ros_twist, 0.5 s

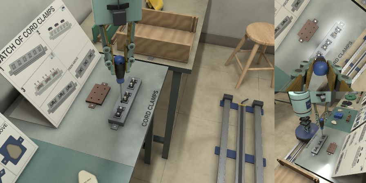R 623 -536 225, 0 0 -100, -87 -49 0, 32. Camera 394 28 726, 21 -67 -71, -96 -29 0

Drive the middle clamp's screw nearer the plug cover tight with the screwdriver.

twist: {linear: {x: -0.003, y: -0.044, z: 0.001}, angular: {x: -0.01, y: 0.00, z: 1.52}}
gripper: {position: 0.000}
